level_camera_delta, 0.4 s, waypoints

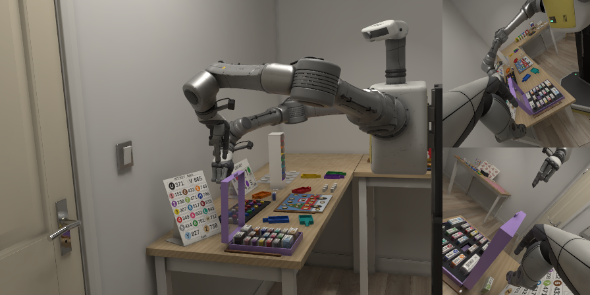R -12 435 1768, -6 98 -18, -26 -19 -95, 23, tips 14 23 134, 17 79 135, 7 47 80, -11 43 71. L -14 261 1473, -1 100 0, -30 0 -96, 24, tips 14 -23 134, 17 -78 135, 7 -47 80, -11 -43 71. Base. Camera 609, -1 16 99, 100 6 0

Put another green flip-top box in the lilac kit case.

R499619495494500499501t500498500i500501500m500500500r500500500 L501500500500500500501t499500500i500500500m500500500r500500500 B500500500
